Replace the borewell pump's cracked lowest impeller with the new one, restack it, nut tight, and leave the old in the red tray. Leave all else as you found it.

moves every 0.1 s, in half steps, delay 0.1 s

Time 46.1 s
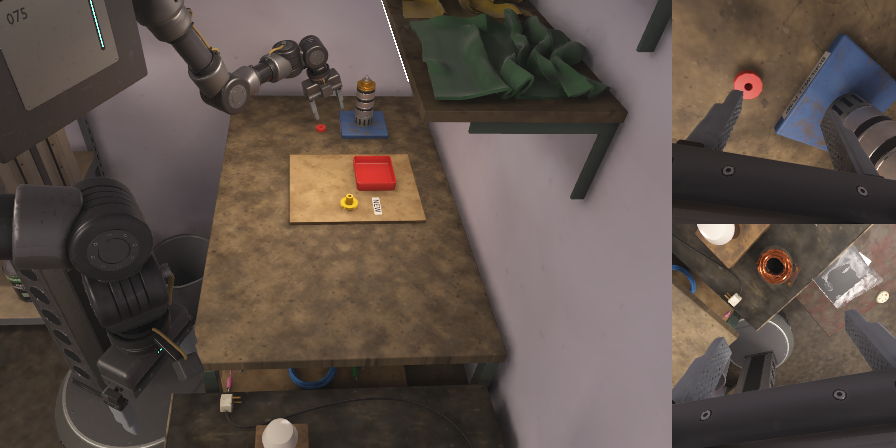C543 R450670343500600500460500408110e397578325 L502722616526596513591471531076e434675556

L523472512542598486500e476500522
L525470511546596485500e469496531
L527470509548594483500e457494544
L529468509550592481500e448488555
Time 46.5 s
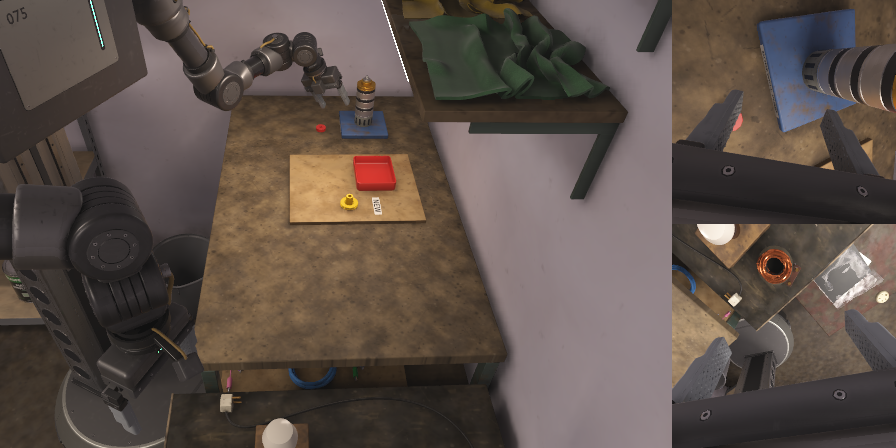C543 R450670343500600500460500408110e397578325 L508715618549586516579465449076e426674563

L529464511553588477500e446486557
L529462509555586474500e446482553
L531468507553578473500e459480548
L535478508549564477500
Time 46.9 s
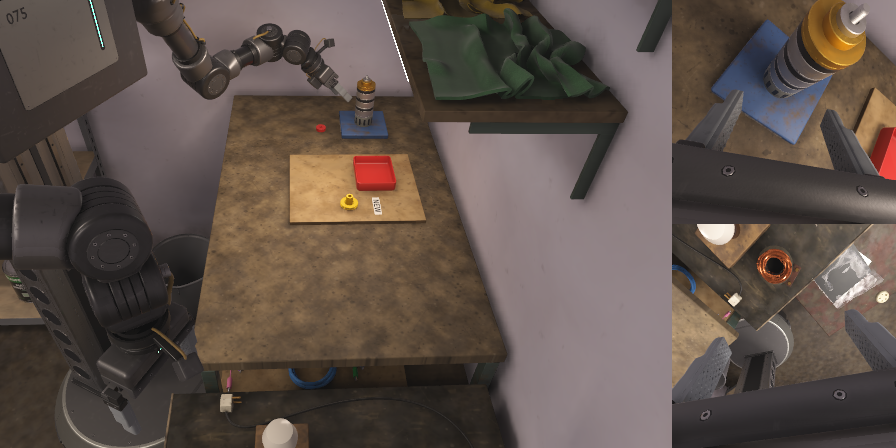C543 R450670343500600500460500408110e397578325 L514708620570570510528485405076e416671574

L535494508534542483500e488476539
L534508506519522490500e496478534
L524512505e501484524
L510508501e501494510
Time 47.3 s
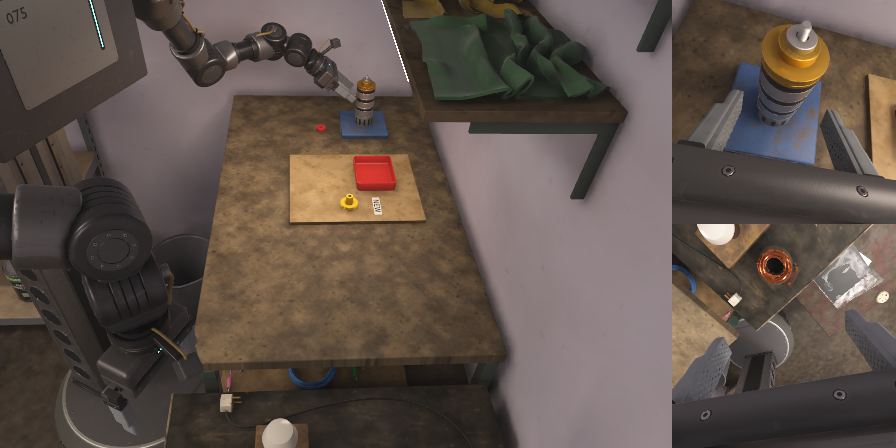C543 R450670343500600500460500408110e397578325 L520709621577563506508500400076e415667581

hold
hold
hold
L508506501500500500494
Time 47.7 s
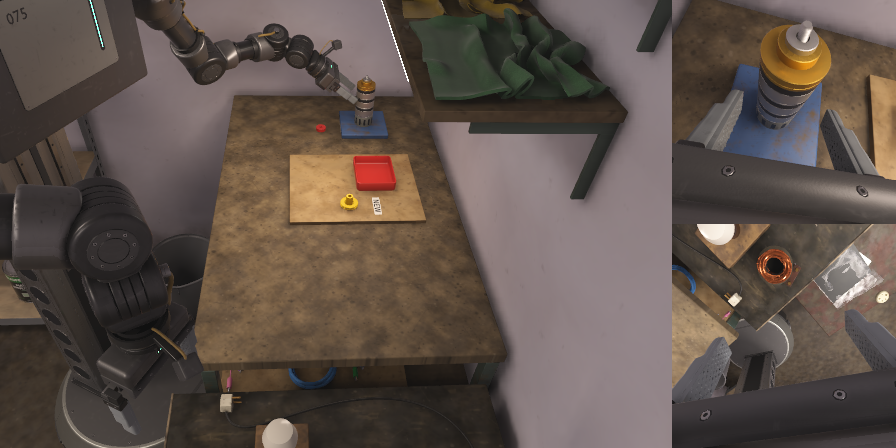C543 R450670343500600500460500408110e397578325 L520709621577563506508500400076e415666581

L516514502e511490509
L528524503e520484516
L536530504e528480519
L536528504e532478518
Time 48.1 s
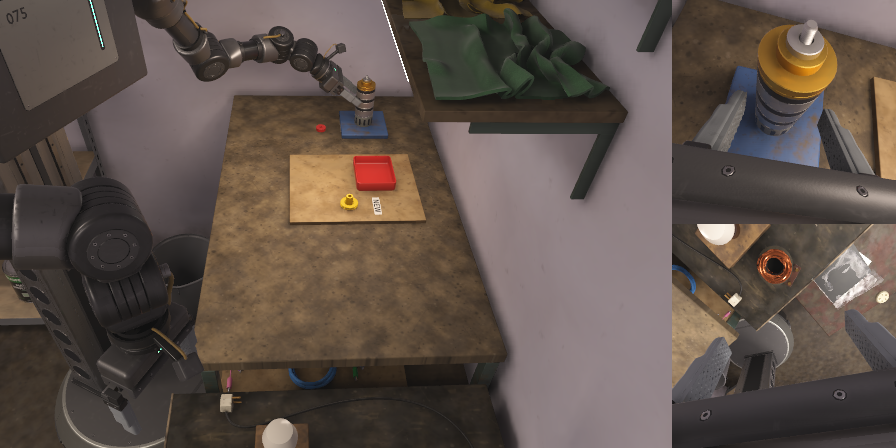C543 R450670343500600500460500408110e397578325 L524713622577563506508500400070e418665583

L530522503e529480515
L522518502e523484510
L514512501e517488508
L506506501e510492505
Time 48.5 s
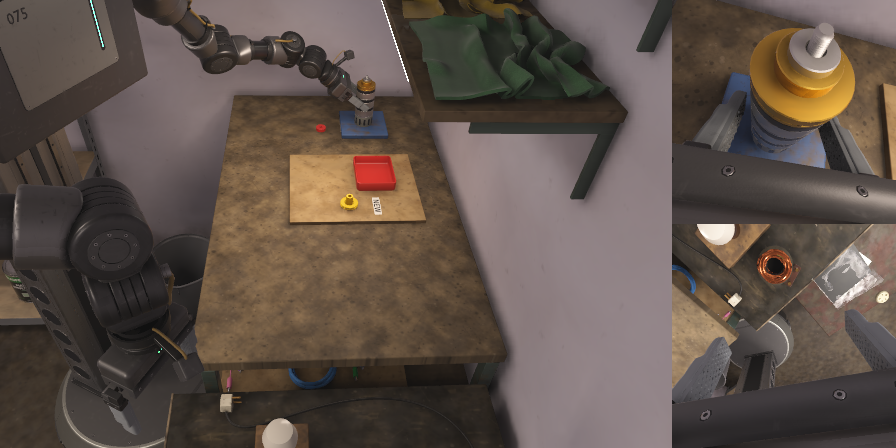C543 R450670343500600500460500408110e397578325 L530718622577563506508500400070e424660586

hold
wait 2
L500500500500500500460
L500500500500500500460
L500500500500500500460
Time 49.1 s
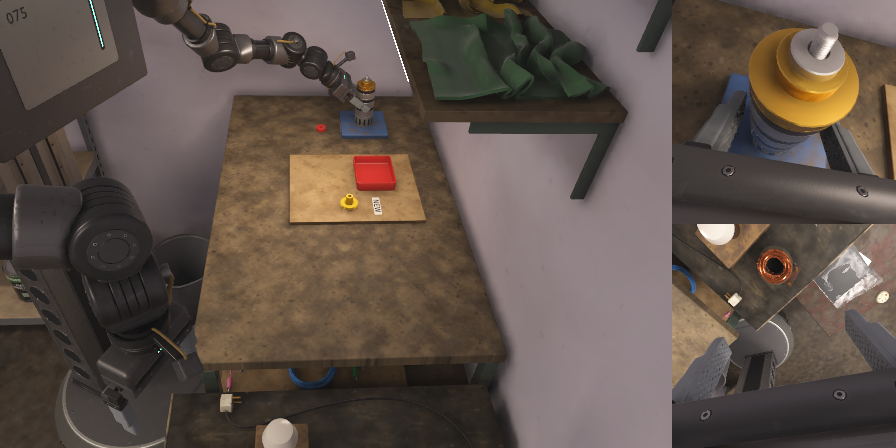C543 R450670343500600500460500408110e397578325 L531718622577563506508500400064e425660587

L500500500500500500460
L500500500500500500490
L500500500500500500490
L500500500500500500490
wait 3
L500496500
L500490500
L500480500e489492513
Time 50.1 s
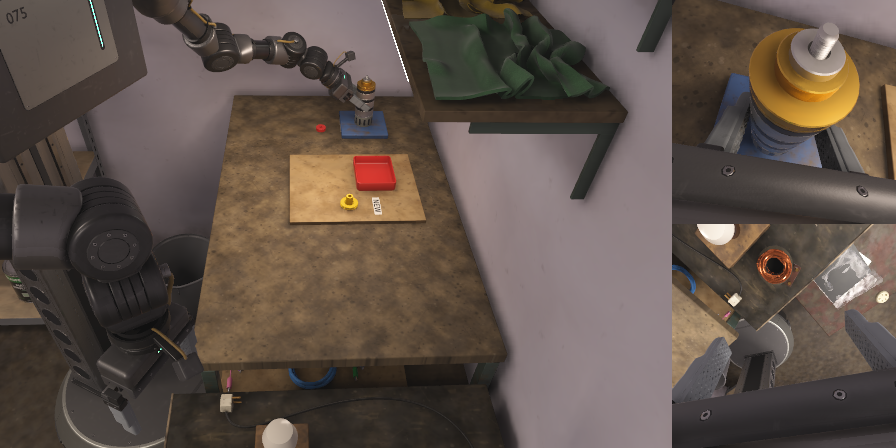C543 R450670343500600500460500408110e397578325 L531718622577563506508500400058e425660587

L500470500e486488519
L500458498
L498450498
L498442500
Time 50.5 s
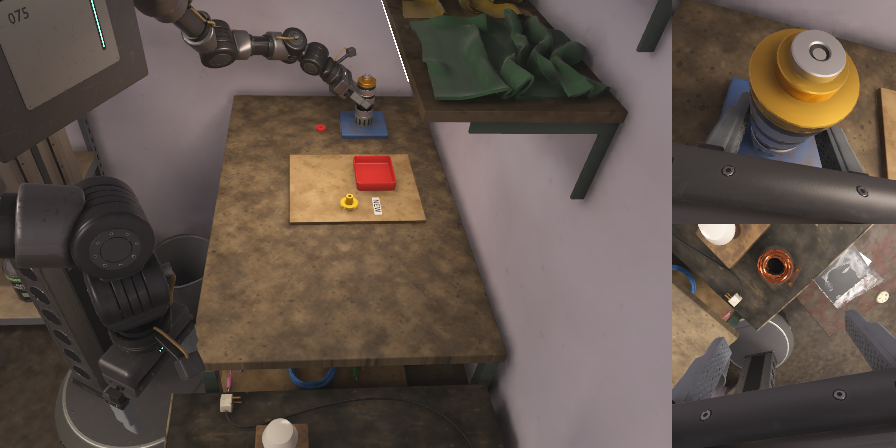C543 R451670343500600500460500408110e397578325 L531714622577563506508500400058e423658589

L498442500
L498444500
L500444500
L500450498
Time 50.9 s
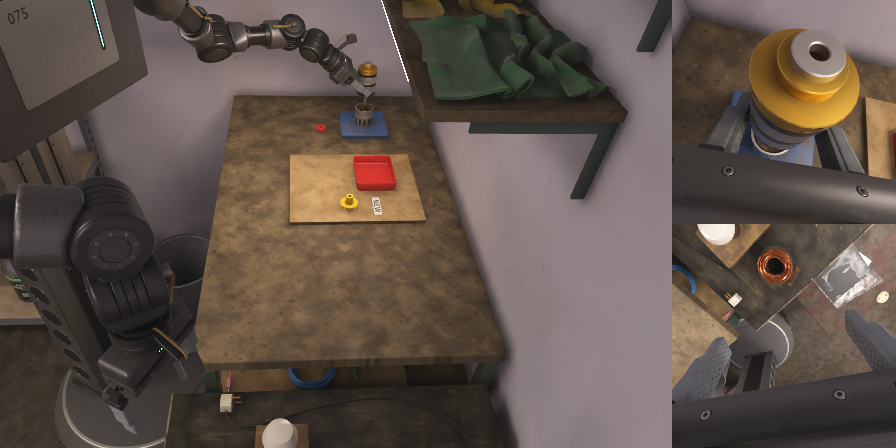C543 R451670343500600500460500408110e397578325 L531702622577563506508500400058e420655593

L498462498
L496478498
Le500504496
hold
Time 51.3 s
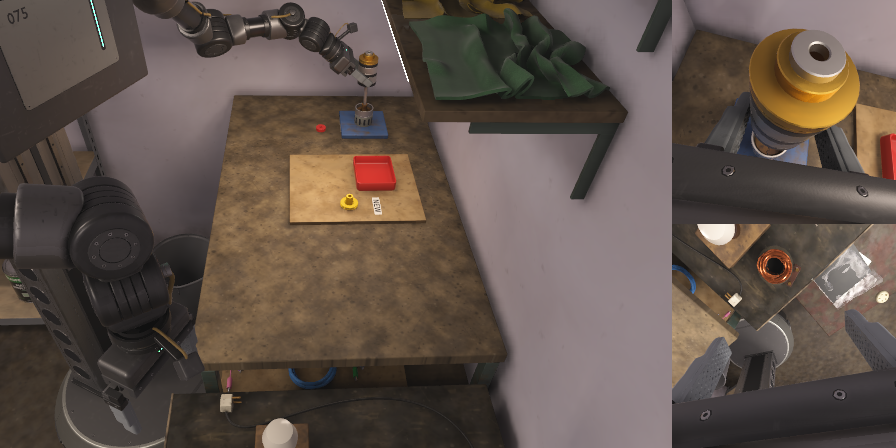C543 R450670343500600500460500408110e397578325 L531696622577563506508500400058e419654594

hold
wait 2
L498494498500500498500
L498490500
L498480500
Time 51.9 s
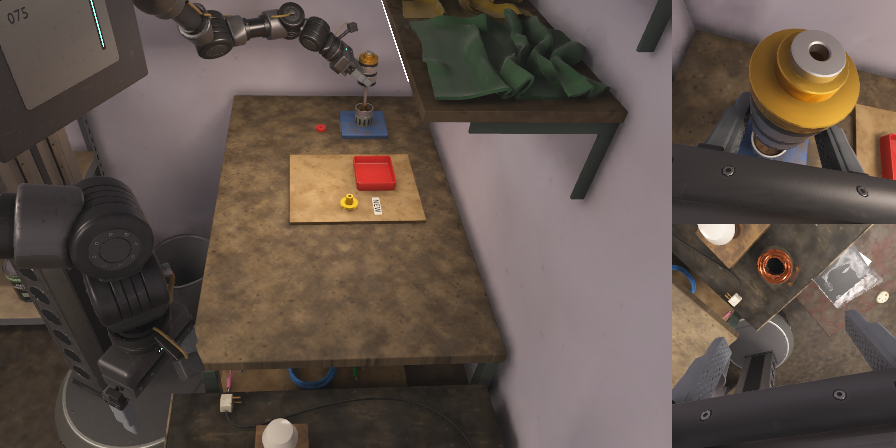C543 R450670343500600500460500408110e397578325 L531696622577563506508500400058e419654594

L498466500
L498454498
L492452501
L483460506500496498500
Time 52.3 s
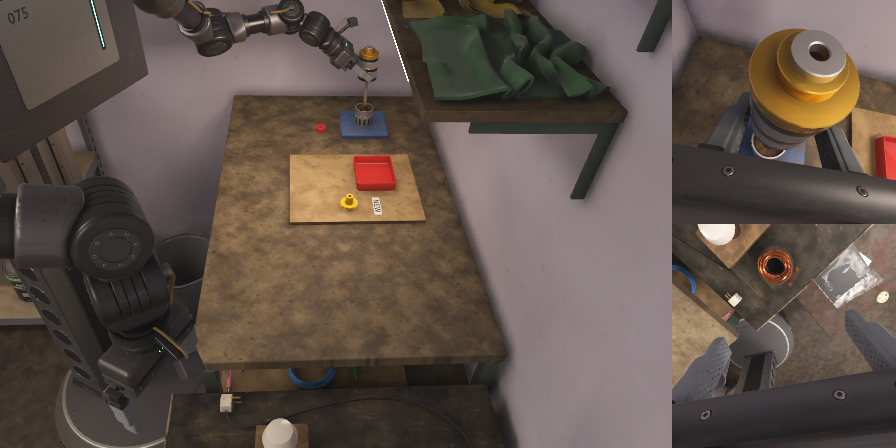C543 R451670343500600500460500408110e397578325 L531690622578563506508500400058e419652596

L465478512500492500500
L443494522500486500500e454516493
L426500530500482498500e441522488
L416504535500480498500e429524484
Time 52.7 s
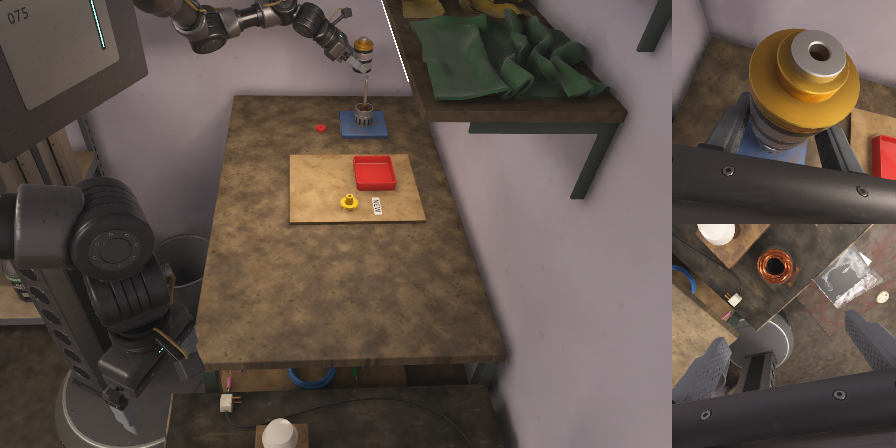C543 R451670343500600500460500408110e397578325 L523687626577563511515500401058e410654595

L410506537500478500500e427522484
L408514536500478500500
L412526535500478500500
L418540534500480500500
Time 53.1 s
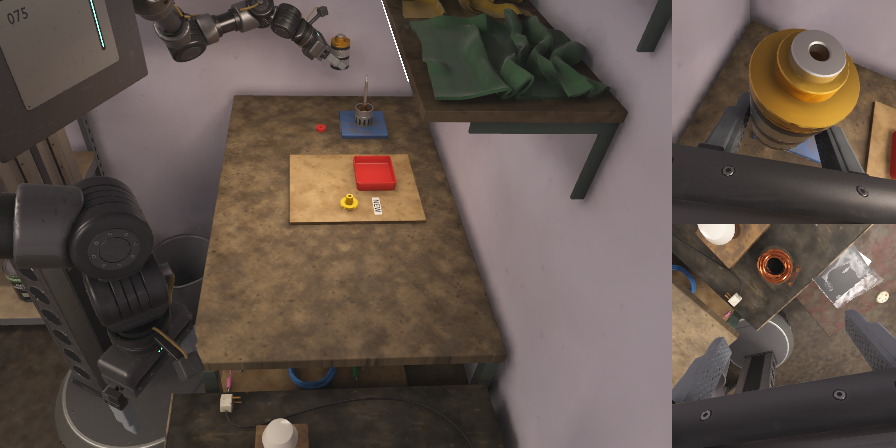C543 R450670343500600500460500408110e397578325 L505689634574563523530499404058e395658592

L429556529502482500500
L443570522502486498500e466530458
L456582515500488498500e482532458
L469588511500492500500e496528463
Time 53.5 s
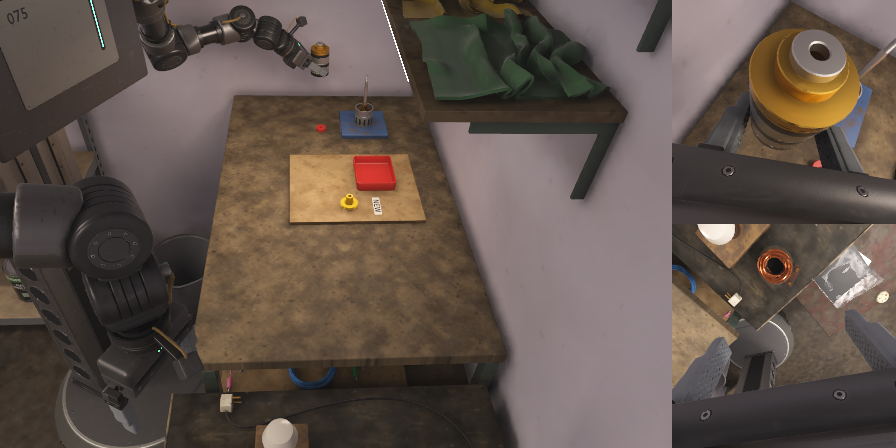C543 R450670343500600500460500408110e397578325 L491702640571563531541500409058e387664584

L479588508502494500500e505524470
L483590504502496500500e513520475
L483586504500496498500e516518480
L484578502e520516484
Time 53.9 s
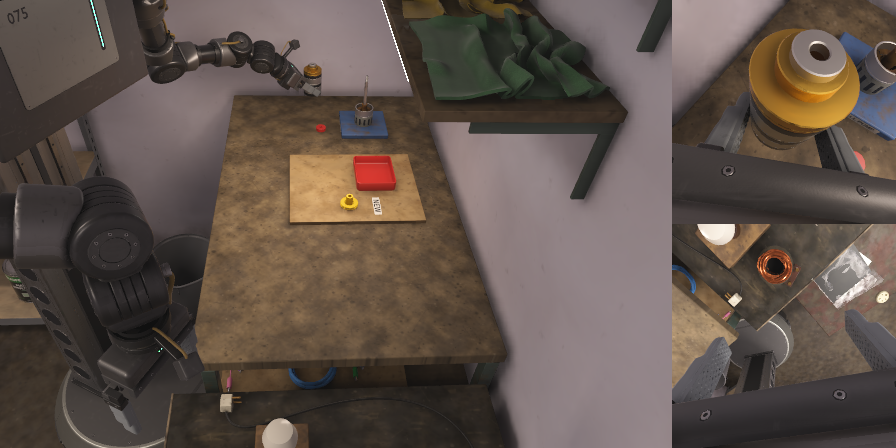C543 R450670343500600500460500408110e397578325 L487722642570563534544500410058e390668579

L488564501500498500500
L492542499
L496524500
L498514498
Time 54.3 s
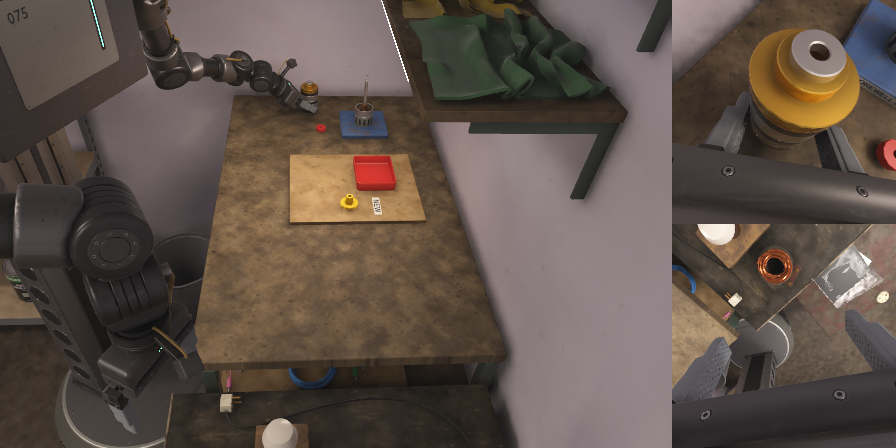C543 R450670343500600500460500408110e397578325 L485734642569563535545500411058e393670578

L500508498e504498504
Le500496504
hold
hold
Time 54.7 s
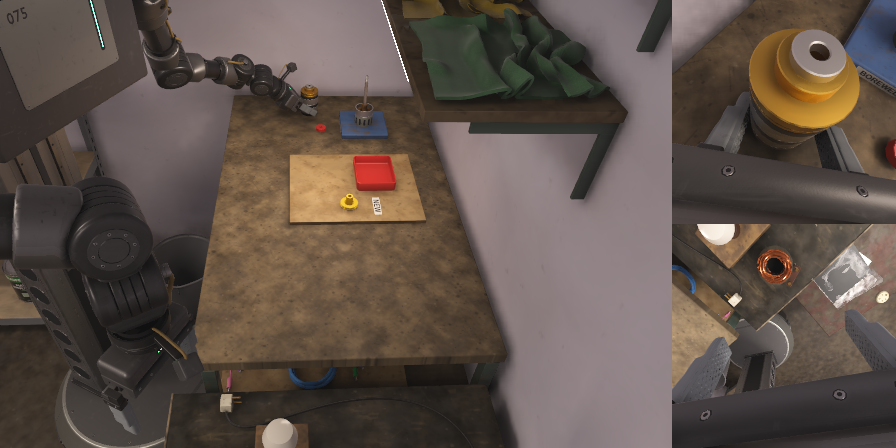C543 R450670343500600500460500408110e397578325 L485736642569563535545500411058e394669578

hold
L498502500500498500524
hold
hold
hold
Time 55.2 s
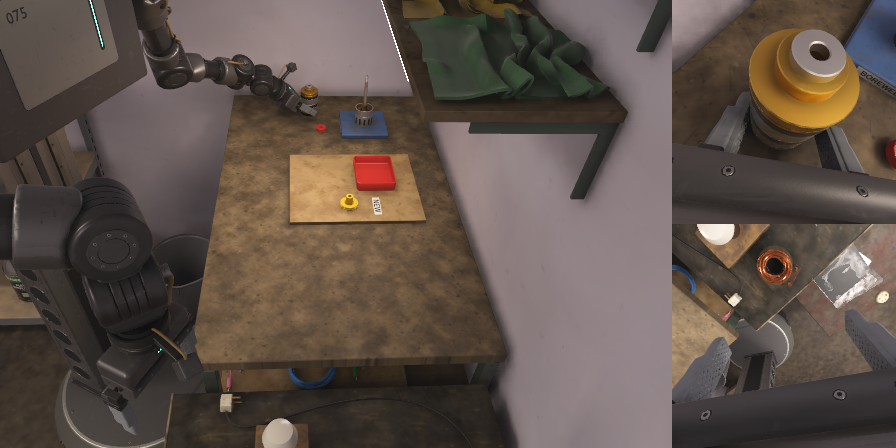C543 R450670343500600500460500408110e397578325 L485736642569563536546500411067e394669578

L500500500
L500498500
L492488495
L485476492
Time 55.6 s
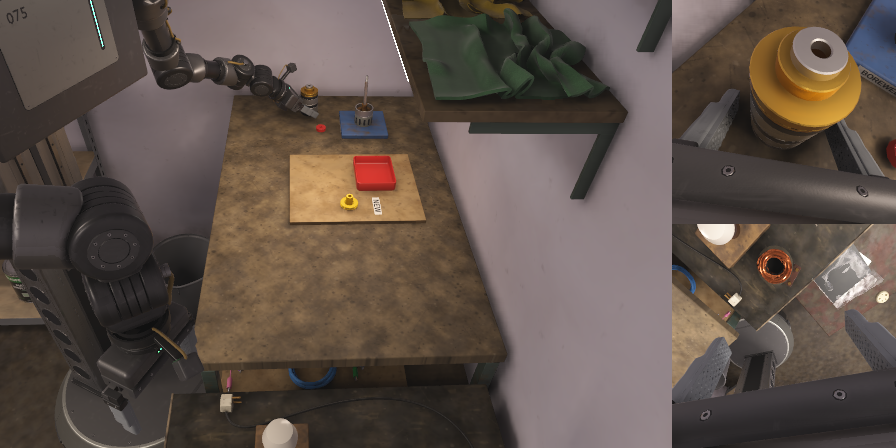C543 R450670343500600500460500408110e397578325 L485736642569563536546500411082e393669578

L473460485
L464444482
L460434478
L465432474
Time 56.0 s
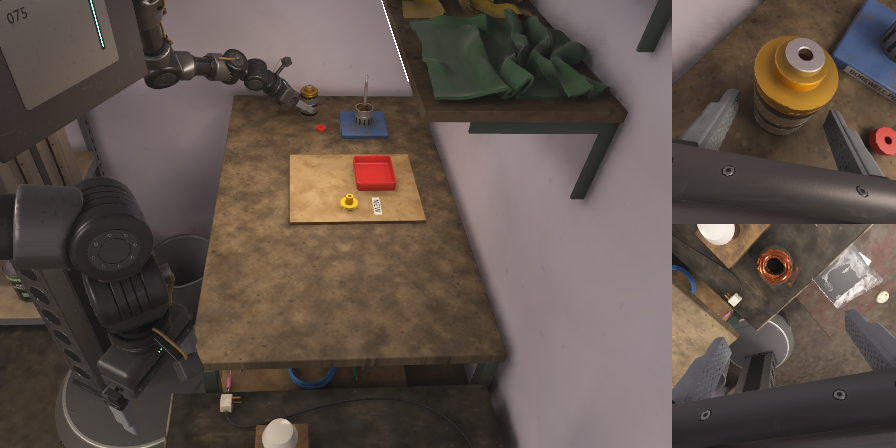C543 R450670343500600500460500408110e397578325 L479727639569563536546500411082e381668576

L481428466498496504500e457494489
L502424458495492508500e480496496
L531430453493494511500e511496513
L555440456491502513500e541490534
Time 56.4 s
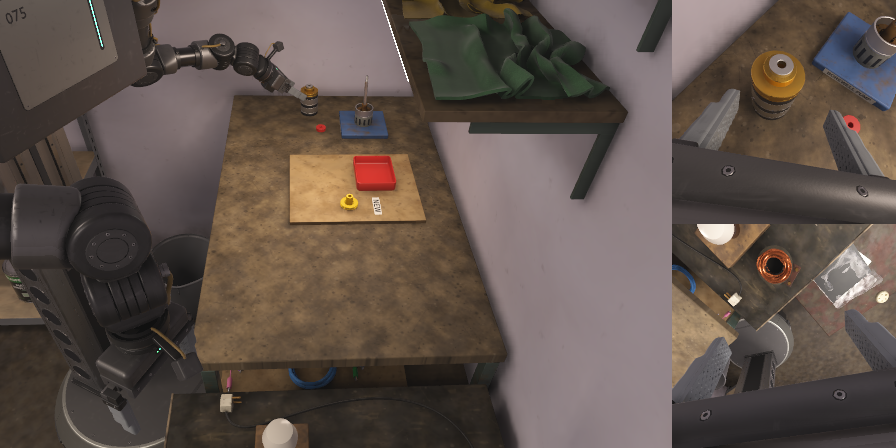C543 R450670343500600500460500408110e397578325 L477712631565566537549500413082e376667576

L582456464493514511500
L599470472495524512500
L605486479495534512500
L608492485497538510500e608460562
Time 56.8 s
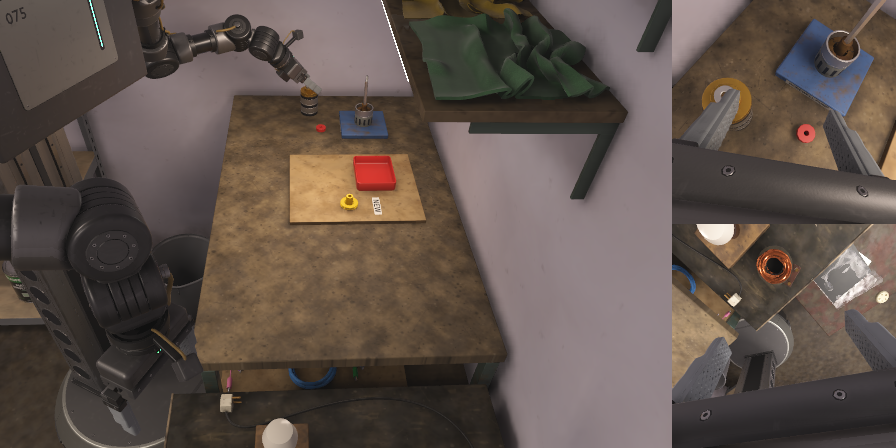C543 R450670343500600500460500408110e397578325 L493704624563573527539500408082e392661588

L606498487497538510500e613460550
L602504489497536508500e615458538
L591518492499530506500e604462525
L575532496500520504500e588474507
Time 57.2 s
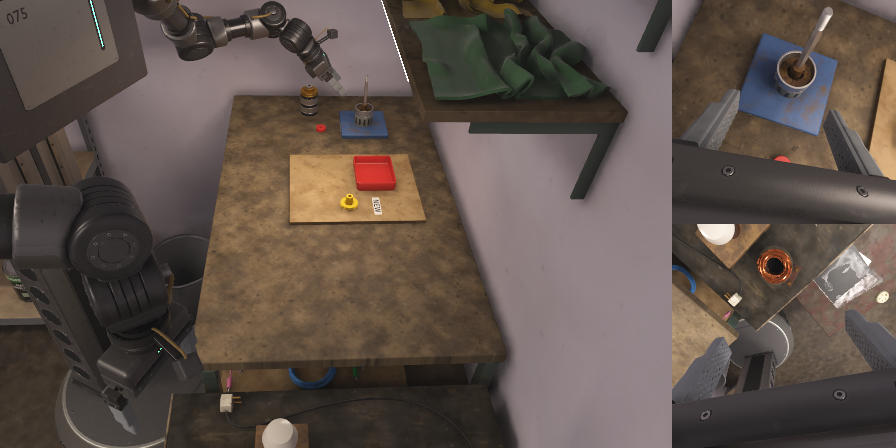C543 R450670343500600500460500408110e397578325 L512704622563577511517500401082e409655595

L550534499500510502500
L530526503
L510516501
hold
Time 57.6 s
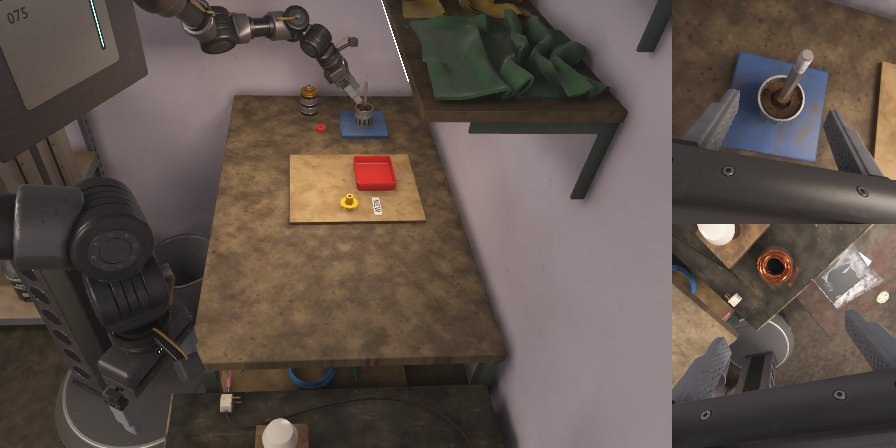C543 R450670343500600500460500408110e397578325 L524710622562578505508500400082e424652595

hold
hold
hold
L508508501500500500460
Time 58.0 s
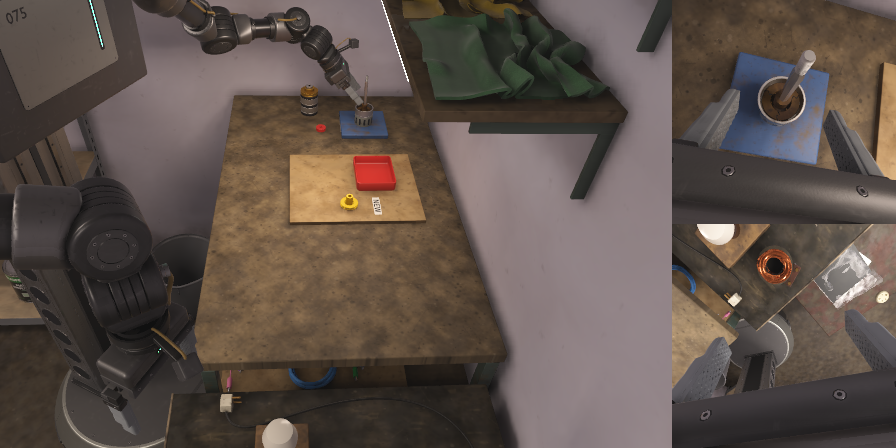C543 R450670343500600500460500408110e397578325 L524711622562578505508500400082e423652595

L516518500500500502460
L524528501500500500460
L526532501500500500460
L522528500500500500472
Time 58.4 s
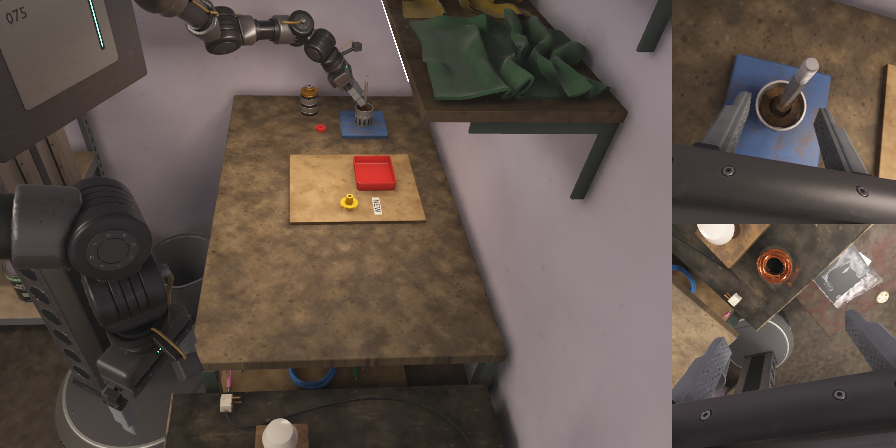C543 R450670343500600500460500408110e397578325 L528715622562578504508500400048e429651593

L516518502
hold
L502502500
hold
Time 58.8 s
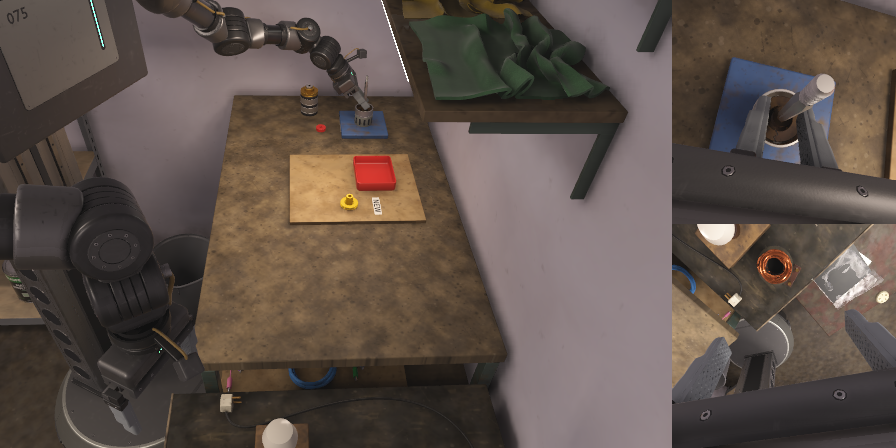C543 R450670343500600500460500408110e397578325 L531718622562578505508500400027e433651592

hold
hold
hold
hold
L498500500500500500473
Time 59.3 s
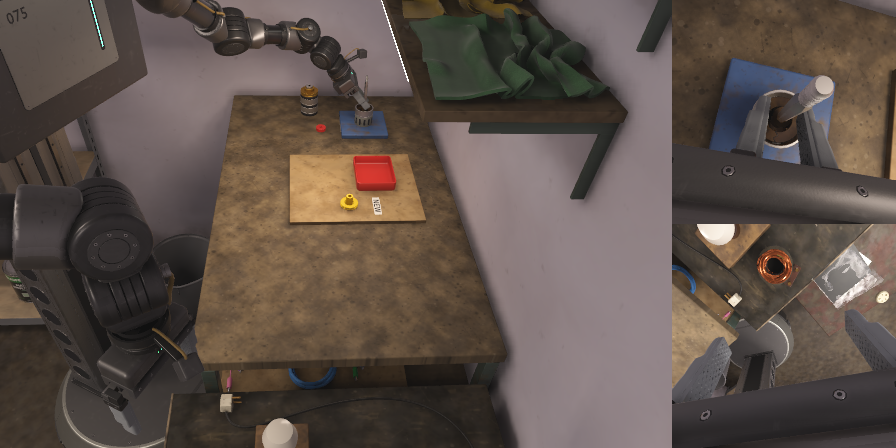C543 R450670343500600500460500408110e397578325 L531718622562578505508500400027e433651592

hold
hold
hold
hold
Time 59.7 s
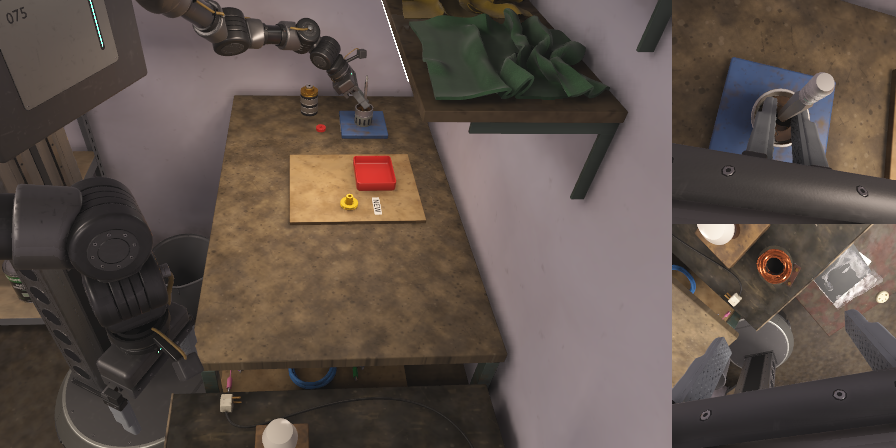C543 R450670343500600500460500408110e397578325 L531718622562578505508500400015e432651592

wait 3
L500498500
L500488500
L500476500
L500464500
L500454500e491496509
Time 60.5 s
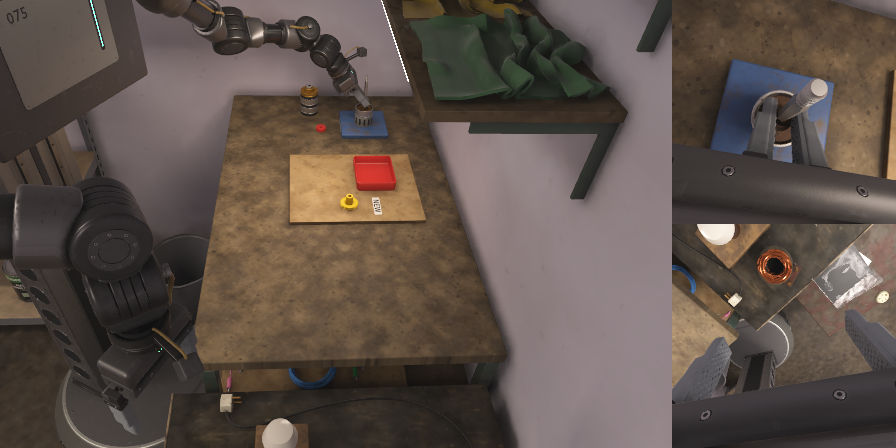C543 R450670343500600500460500408110e397578325 L531715622562578505508500400015e431650594

L498442500e491492511
L498430498e490486515
L500422500e494476521
L500420500e500474522
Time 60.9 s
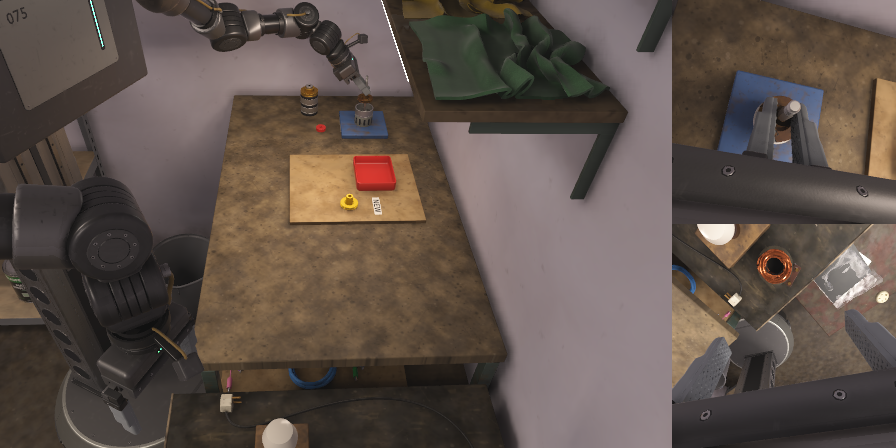C543 R450670343500600500460500408110e397578325 L531703622562578505508500400015e429648597

L500418500e504472521
L498420498e506472519
L501432492500502500500e506476515
L502448480500504500500e507484509
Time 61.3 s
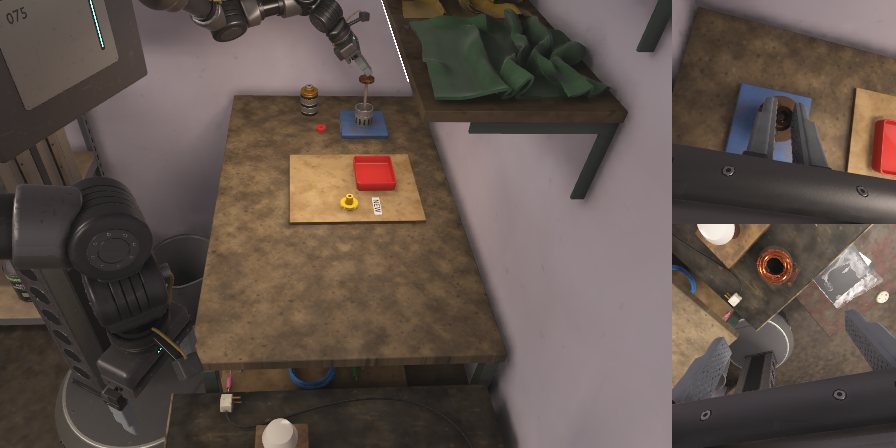C543 R450670343500600500460500408110e397578325 L530686622562578505508500400015e430642600

L507480456500508500500e506502497
L509510433500512500500e504520484
L509536411500516500500e501536474
L511544397500518500500e501542468
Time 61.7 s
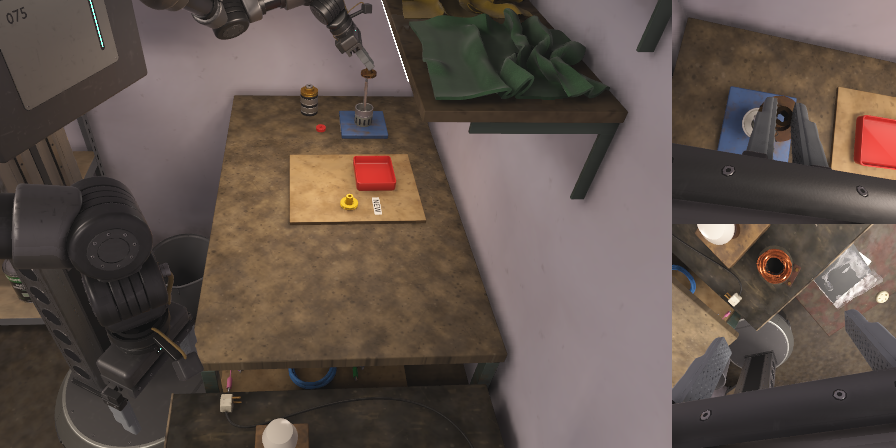C543 R450670343500600500460500408110e397578325 L532684612562578501502500400015e430645598

L510548390498520500500e502544464
L510548390498520500500e504540462
L510548390500520500500e506540460
L512548391500520500500e508538459
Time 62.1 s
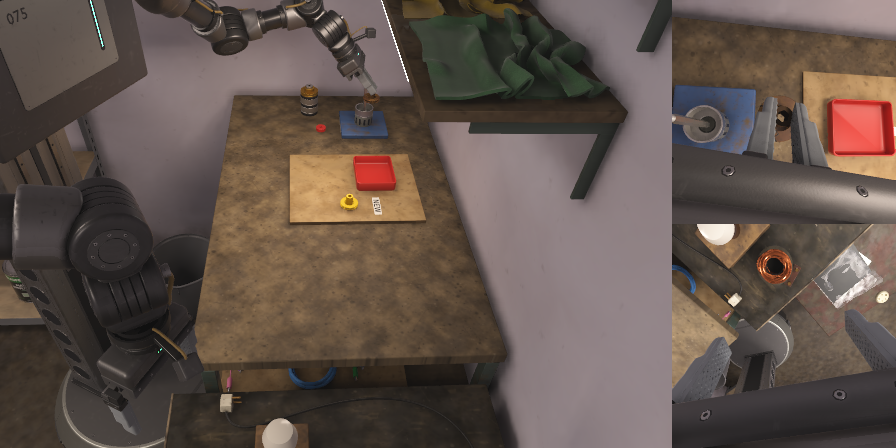C543 R450670343500600500460500408110e397578325 L534694590561578492488500401015e431654590

L512548391500520500500e509538457
L510548390500520500500e509534455
L510550388498520500500e511534453
L509548394498518500500e511532453
